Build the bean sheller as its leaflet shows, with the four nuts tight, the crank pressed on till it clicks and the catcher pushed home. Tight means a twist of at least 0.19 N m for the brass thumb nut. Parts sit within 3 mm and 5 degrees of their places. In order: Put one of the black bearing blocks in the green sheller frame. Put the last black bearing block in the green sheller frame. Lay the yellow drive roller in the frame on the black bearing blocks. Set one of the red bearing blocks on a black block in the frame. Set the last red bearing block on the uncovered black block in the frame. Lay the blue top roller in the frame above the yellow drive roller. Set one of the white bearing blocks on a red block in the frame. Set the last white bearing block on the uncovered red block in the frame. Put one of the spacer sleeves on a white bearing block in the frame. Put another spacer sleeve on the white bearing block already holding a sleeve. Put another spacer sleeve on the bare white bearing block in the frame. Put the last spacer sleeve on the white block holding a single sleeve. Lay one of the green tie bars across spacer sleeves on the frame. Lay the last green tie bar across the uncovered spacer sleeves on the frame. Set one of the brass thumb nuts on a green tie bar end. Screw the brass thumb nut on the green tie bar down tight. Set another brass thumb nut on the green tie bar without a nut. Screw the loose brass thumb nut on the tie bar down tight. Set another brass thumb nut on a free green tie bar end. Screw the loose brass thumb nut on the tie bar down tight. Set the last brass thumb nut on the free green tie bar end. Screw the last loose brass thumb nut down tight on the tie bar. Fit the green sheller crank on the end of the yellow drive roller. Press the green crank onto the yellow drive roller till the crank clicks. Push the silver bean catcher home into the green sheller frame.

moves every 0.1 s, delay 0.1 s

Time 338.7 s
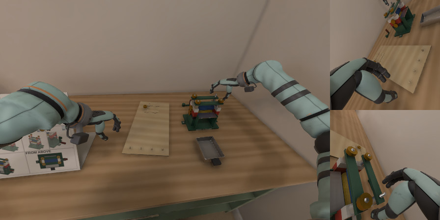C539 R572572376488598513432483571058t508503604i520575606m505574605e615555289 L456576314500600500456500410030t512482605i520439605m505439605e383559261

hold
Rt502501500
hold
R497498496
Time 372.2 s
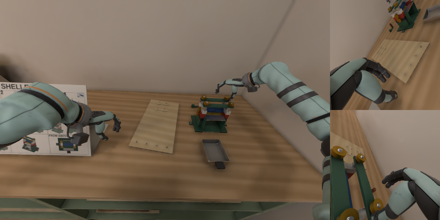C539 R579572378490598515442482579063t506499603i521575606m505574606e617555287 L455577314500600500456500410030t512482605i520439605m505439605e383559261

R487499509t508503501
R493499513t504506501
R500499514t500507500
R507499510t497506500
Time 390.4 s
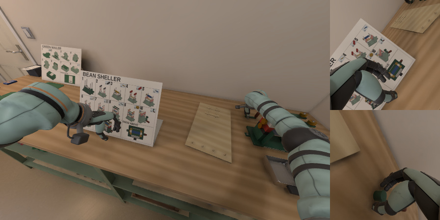C539 R639613387532594486541500591036t512515604i520564606m506564606e605564298 L456577314500600500456500410030t512482605i520439605m505439605e383559261

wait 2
Rt501503500i500496500m500497500
Rt501505500i500494500m500494500
hold
Rt500505500i500493500m500494500
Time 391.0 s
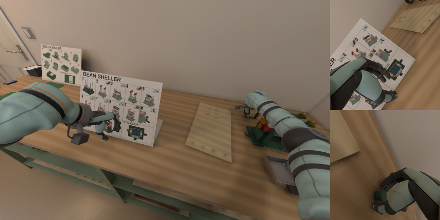C539 R639613387532594486541499591032t513517604i520563606m506561606e605564298 L456577314500600500456500410030t512482605i520439605m505439605e384559261

Rt500504500i500493500m500494500
Rt500504500i500493500m500494500
Rt500504500i500492499m500494500
Rt500504500i500492499m500494500
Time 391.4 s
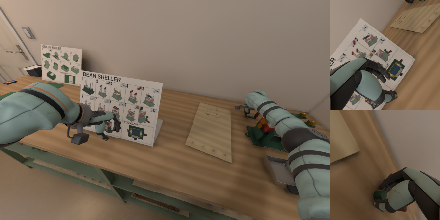C539 R639613387532594486541499591021t513522605i520557606m506554606e605564299 L456577314500600500456500410030t512482605i520439605m505439605e384559261

Rt500499500i500492499m500499499
Ri500494500
Rt500505499i500499500m499496499
Rt501513497i499497498m499493498
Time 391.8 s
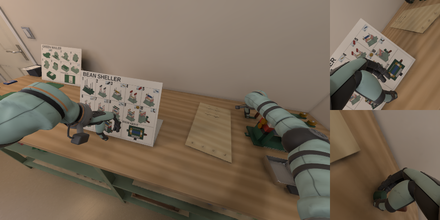C539 R639613387532594486541500591017t513521605i520550606m506552605e605564299 L456577314500600500456500410030t512482605i520439605m505439605e384559261

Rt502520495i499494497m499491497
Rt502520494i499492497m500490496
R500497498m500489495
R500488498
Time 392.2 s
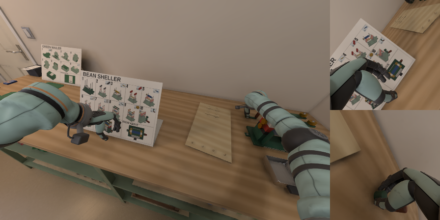C539 R639613387532594486541500591013t513524605i520550605m505551606e605564298 L456577314500600500456500410030t512482605i520439605m505439605e384559261

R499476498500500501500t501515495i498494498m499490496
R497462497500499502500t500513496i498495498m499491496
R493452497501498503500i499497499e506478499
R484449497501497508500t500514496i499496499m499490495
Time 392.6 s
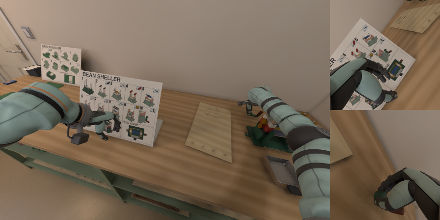C539 R639605386530594486541501591013t514524604i520549605m506551606e606560297 L456577314500600500456500410030t512482605i520439605m505439605e383559260

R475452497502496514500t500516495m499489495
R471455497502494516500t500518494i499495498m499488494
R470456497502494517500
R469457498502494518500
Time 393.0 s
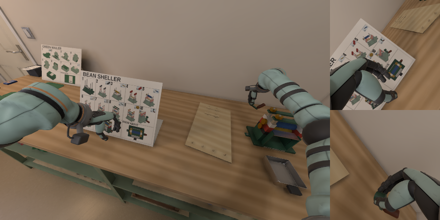C539 R629585386515598490534505594012t514525604i519548605m506551606e609551296 L456577314500600500456500410030t512482605i520439605m505439605e383559261

R469458498502493518500
R467461497502493518500
R465464497501494518500
R463468497500494518500
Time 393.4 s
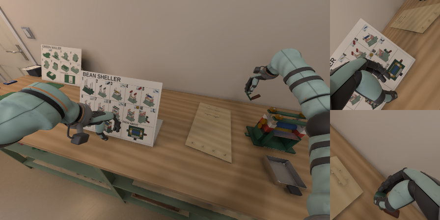C539 R615567386489599493523509597012t514525604i519548604m506551606e608546297 L456577314500600500456500410030t512482605i520439605m505439605e383559261

R460473497500494518500
R458478498499494517500
R456483498498494517500t499517494i500497499m499487493
R453487498497494518500
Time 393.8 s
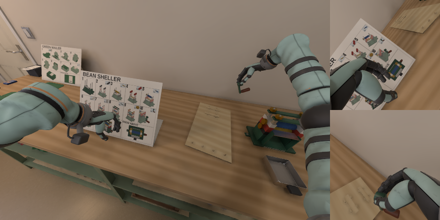C539 R597556386464593491511514598012t514525604i519547604m506551606e604543300 L456577314500600500456500410030t512482605i520439605m505439605e383559261

R452491497496495517500
R450494497496495517500
R449497498496494517500
R449497498496494518500
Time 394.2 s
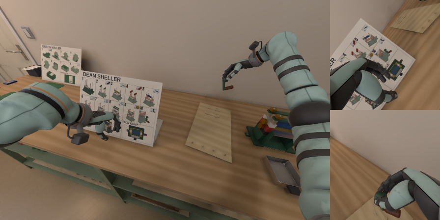C539 R575551385442580482498521598012t513525604i520547604m506551606e599545304 L456577314500600500456500410030t512482605i520439605m505439605e383559261

R449497498496494518500
R449497497495494517500
R449497497495494517500
R449497498496494517500
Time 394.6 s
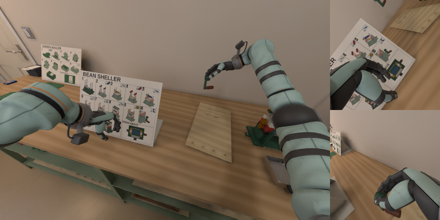C539 R553550384426561471483525595011t513525604i520547604m506551606e593550308 L456577314500600500456500410030t512482605i520439605m505439605e383559261

R449497498496494517500e478511510
R455497498496495515500
R465498498497496512500
R480498498499498507500t498514496i500499500
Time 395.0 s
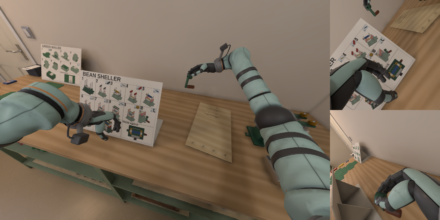C539 R531549384417539460468525591011t513525604i520547604m506551606e585555312 L456577314500600500456500410030t512482605i520439605m505439605e384559261

Rt498511497i500501500m499488494
hold
hold
Rt498509498i499498500m500491496
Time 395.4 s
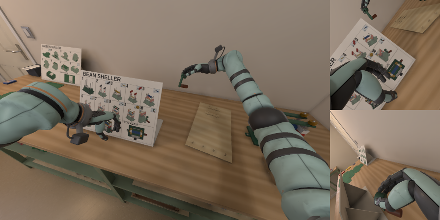C539 R526549384415533459465524591012t513524604i520548604m505551606e582557312 L456576314500600500456500410030t512482605i520439605m505439605e384559261

hold
B500498497
Rm499491496 B500493488
Rt500512497 B500485475
